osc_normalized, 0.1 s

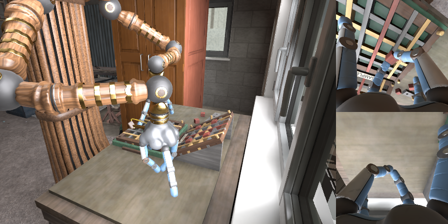R 628 -364 88, 0 0 -100, 77 64 -1, 0, tips 0 -9 178, 131 0 169, 0 7 178, -131 0 169. L 467 3 100, -2 0 -100, -91 40 2, 20, tips 0 20 178, 123 0 175, 0 -20 178, -116 0 177. Base. Camera 845 -893 531, -31 87 -38, 94 33 -1

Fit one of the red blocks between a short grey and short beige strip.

[0.000, 0.000, 0.000, 0.000, 0.000, 0.000, 1.00, 0.000, 0.000, 0.000, 0.000, 0.000, 0.000, 0.000, 0.000, 0.000, 0.000, 0.000, 0.000, 0.041, -0.143, -0.006, 0.002, 0.003, 0.092, 0.95, 0.000, 0.000, 0.000, 0.000, 0.000, 0.000, 0.000, 0.000, 0.000, 0.000, 0.000, 0.000, 0.000, 0.000, 0.000]
